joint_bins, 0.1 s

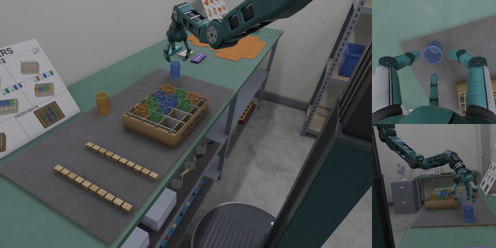R joints 32 46 53 -14 -54 -162, 602 -355 124, 8 -10 -99, -69 71 -13, 67, tips 0 -42 152, 36 21 153, -36 21 153. Torso joints 715. Base. Camera 57 622 569, 34 -72 -61, -88 -47 5

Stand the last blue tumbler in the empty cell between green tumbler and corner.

128 130 121 127 132 129 117 128 128 128 128 128 128 128 128 128 128 128 128 128
